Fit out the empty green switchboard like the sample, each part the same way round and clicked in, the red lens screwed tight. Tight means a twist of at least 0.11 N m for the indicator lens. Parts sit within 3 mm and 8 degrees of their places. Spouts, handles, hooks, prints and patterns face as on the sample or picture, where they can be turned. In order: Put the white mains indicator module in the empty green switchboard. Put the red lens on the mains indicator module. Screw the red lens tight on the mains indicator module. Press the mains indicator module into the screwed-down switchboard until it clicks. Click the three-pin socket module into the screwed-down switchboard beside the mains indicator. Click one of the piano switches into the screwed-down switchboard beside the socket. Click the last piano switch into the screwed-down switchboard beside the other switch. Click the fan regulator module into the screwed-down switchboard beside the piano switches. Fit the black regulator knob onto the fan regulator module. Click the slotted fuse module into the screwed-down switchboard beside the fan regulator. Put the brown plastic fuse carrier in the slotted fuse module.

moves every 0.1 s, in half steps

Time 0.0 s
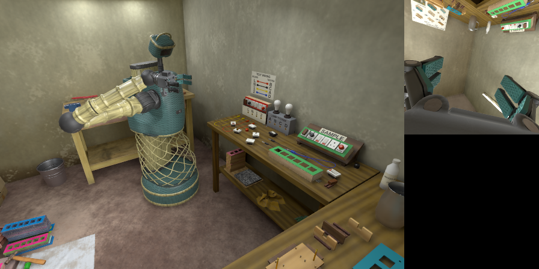C527 R478565516588507454547492588112e321611515

R502500501
B500500497
B500500489
R499498502 B500500477
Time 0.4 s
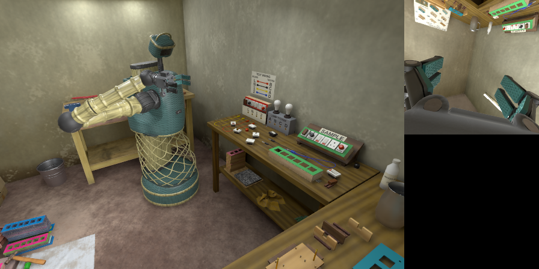C527 R475565515587507452549491587112e319610516

R496498503 B500500466
R495498502 B500500456
B500500447
B500500439
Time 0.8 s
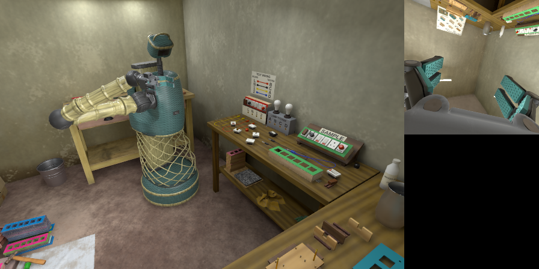C527 R450565507580507440560491579112e298611530

B500500432
B500500427
R499498502 B500500424
B500500422
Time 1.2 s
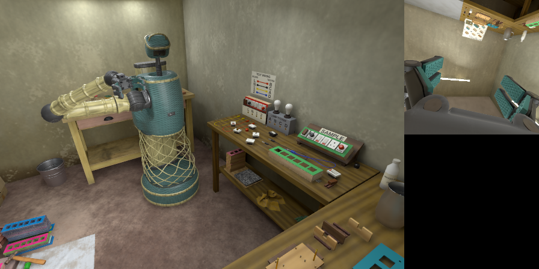C527 R415565503567507426575491566112e269611557

B500500421
B500500424
R502500501 B500500428
B500500433
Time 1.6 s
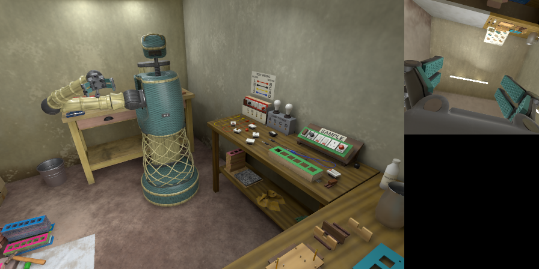C527 R370565508545507411589491545112e244611593

B500500439
B500500448
R505500498 B500500457
B500500467
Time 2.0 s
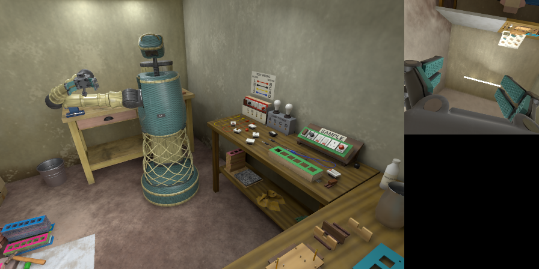C527 R345565515532507405595491531112e232611622

B500500478
R503500499 B500500489
R505500498 B503500498
B511500502
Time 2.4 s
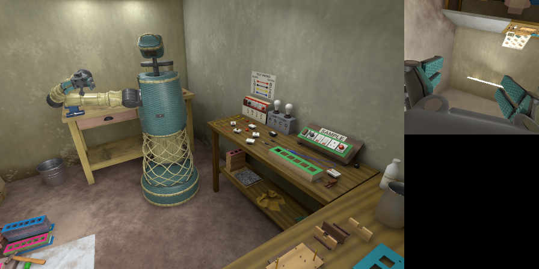C527 R340565517529507404596491528112e230611628

R502500497 B520500504
B530500505
B539500507
B547500508
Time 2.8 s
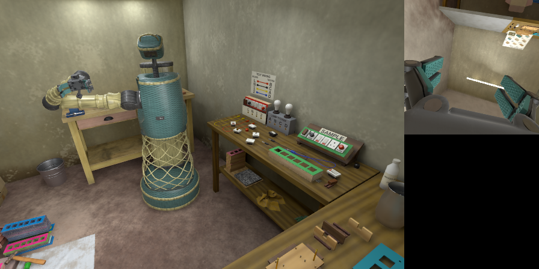C527 R345565501530507405595491530112e232611614

B554501509
B560501510
B564501509
B566501509
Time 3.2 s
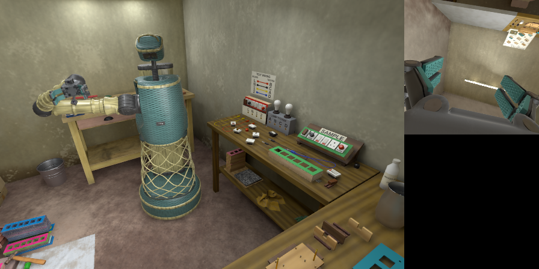C527 R354565473533507406594491533112e238611583

B568501510
B568501510
B566501510
B563501509
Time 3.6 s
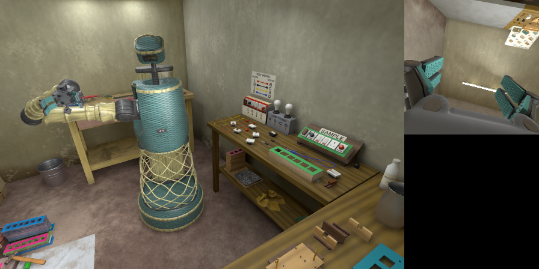C527 R365565441536507407593491536112e245611548

B558500508
B553500507
B546500508
B538500507
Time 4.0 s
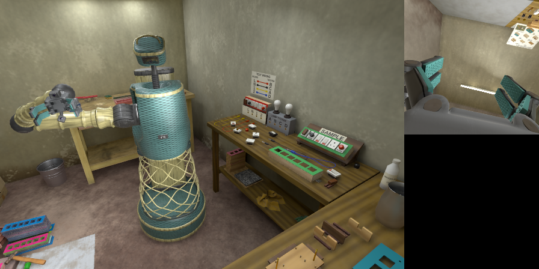C527 R373565419538507408592491538112e251611521

B529500505
B519500504
B509500502
B503500503
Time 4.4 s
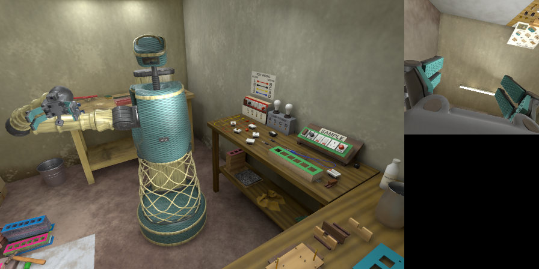C527 R376565411539507408592491538112e254611510

B501500508
B502500516
B503500524
R505500498 B505500530
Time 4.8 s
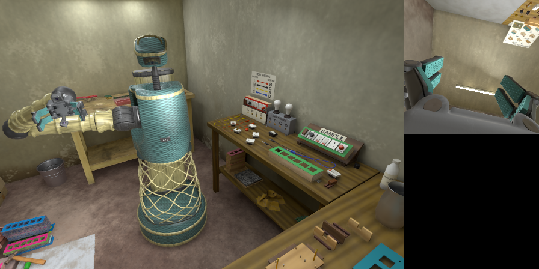C527 R386565408544507411590491544112e258611502

B506500537
B507501543
B509501550
B510501555
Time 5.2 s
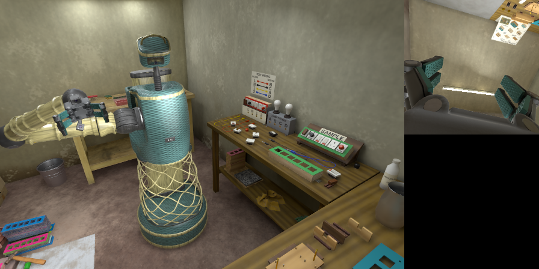C527 R412565400556507418583491556112e271610477

R505500498 B511501560
B512501565
B513501569
B513501574
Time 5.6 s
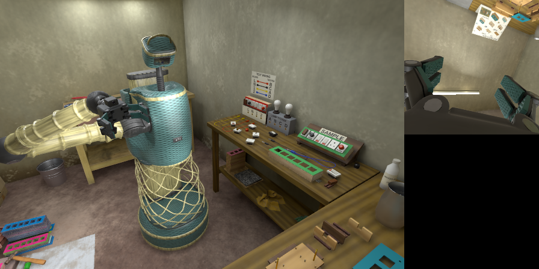C527 R446565396570507429572491569112e296610443

B514501576
B514501579
B514501581
B515502583
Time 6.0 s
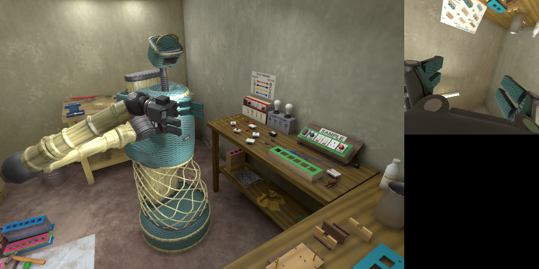C527 R497565401587507450550491586112e335610410

B515502582
R503500502 B515502581
B515502581
B514502580
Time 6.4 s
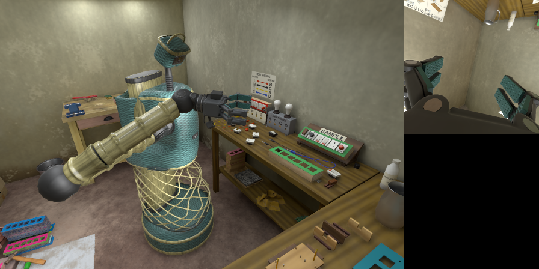C527 R543565418596507474527491596112e384610386

B514502578
B514502576
B513501571
B512501567
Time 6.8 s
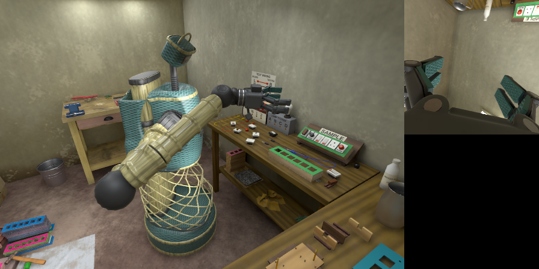C527 R579565443600507496505491600112e432610375

B511501565
B510501560
R497498501 B509501554
B508501548
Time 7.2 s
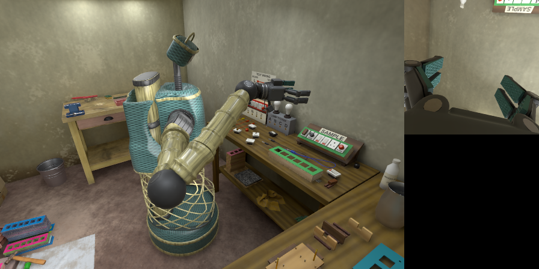C527 R602565467599507513487491599112e471610375

B507501542
B506501535
B505501528
R498500499 B504501521
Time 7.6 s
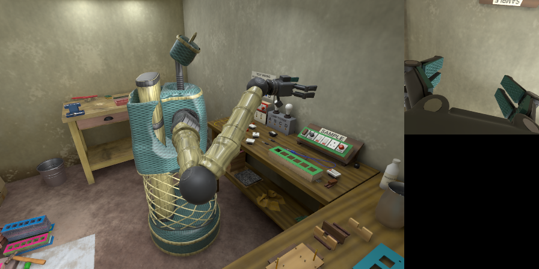C527 R613565482597507523478491597112e494610378

B502501514
R497498498 B501501507
hold
hold
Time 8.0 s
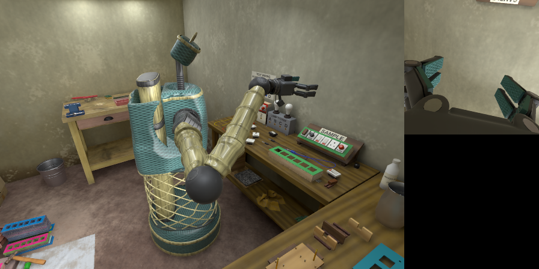C527 R615565485597507525476491597112e499611379

hold
B500500500
R500498504498500499500
R501494510497498496500
R505490516496496495500
R506488522493496492500
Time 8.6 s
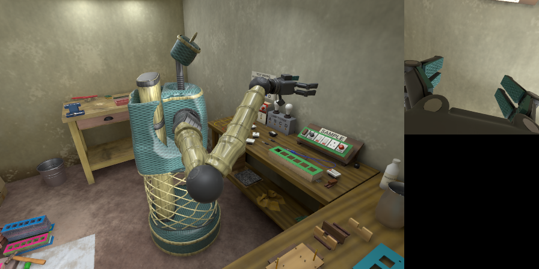C527 R615564486596505526474494596112e500610379

R506484531490494490500
R506480538487492486500
R507478545486490483500
R505478553485488482500
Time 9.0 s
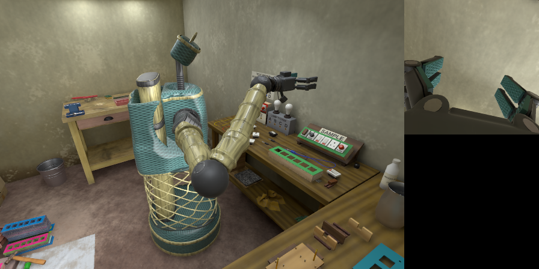C527 R617560494595498531469505595112e504605381

R504476559481486480500
R503474568479484477500
R501476576477484476500
R496480585474482472500
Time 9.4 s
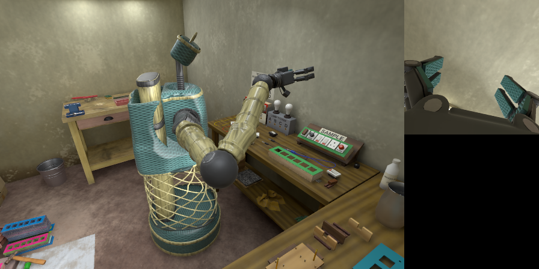C527 R617554508590489543461526588112e512598384

R491482594473478471500
R486486600471476470500e540456522
R482492607467474468500e543452526
R475500610467474465500e545454530
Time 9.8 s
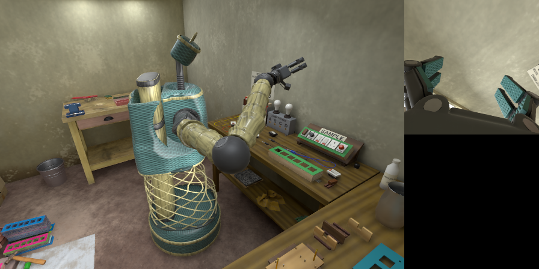C527 R615551530577481561457554572112e521589389

R469512613467472465500
R462522616464470466500
R455530617460468464500e551454540
R448542618459464463500e551452544
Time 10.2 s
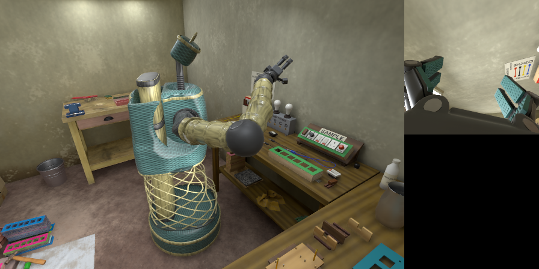C527 R607556555557483580462581544112e533579397

R443556615457462462500e552452547
R442568607457462462500e551452552
R437578600457462462500e553454557
R435588592456460464500
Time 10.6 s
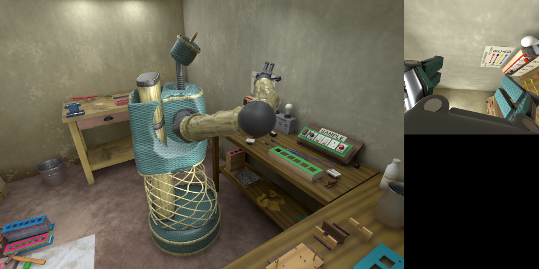C527 R594570579530499596482598506112e544568409

R434592582455460466500
R436596570456460468500e546456565
R436594561457460471500e547462568
R440592549457462474500
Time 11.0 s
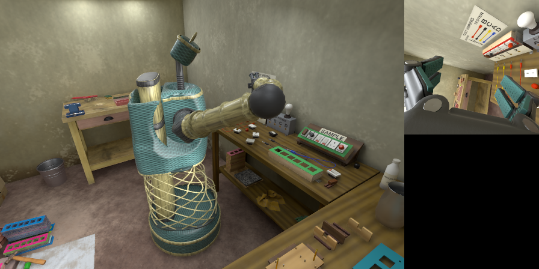C527 R580591595504527596510596472112e555559423

R441586540460462478500
R445580533460466482500e534458574
R451574526459470484500e531460575
R455566519460472485500e527460575
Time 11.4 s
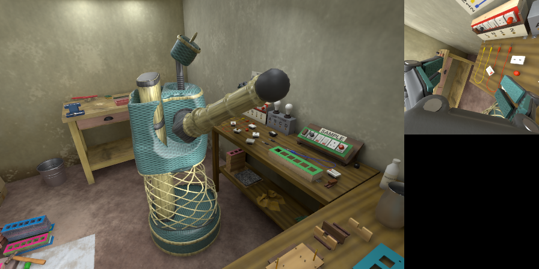C527 R568609602486556582534580451112e562550439

R458560513462474486500e522460576
R465556510461476487500e519462577
R469550506463478488500e517466576
R473544503466480488500e514468574
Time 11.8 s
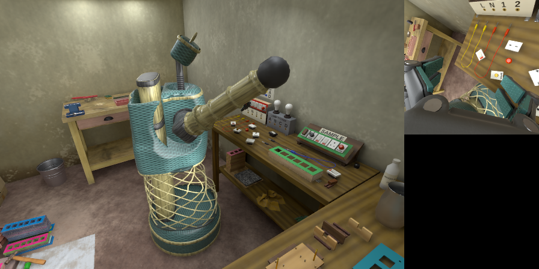C527 R560622605480578560551560439112e567542455

R478540499467482486500e510468572
R483538497467484486500e509472569
R488536498468486487500e508476568
R491532495471488486500e505478565
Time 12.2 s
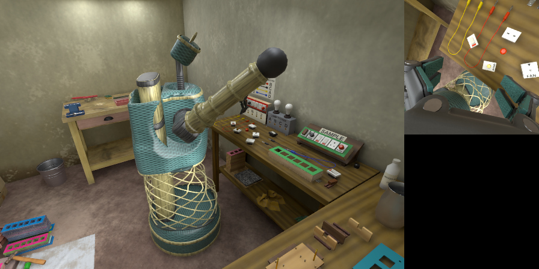C527 R556630604483592536564538434112e569536471

R494524494474488485500e502480558
R496520495476490486500e501482556
R497520496477492487500e501486551
R497516496481492489500e500488548
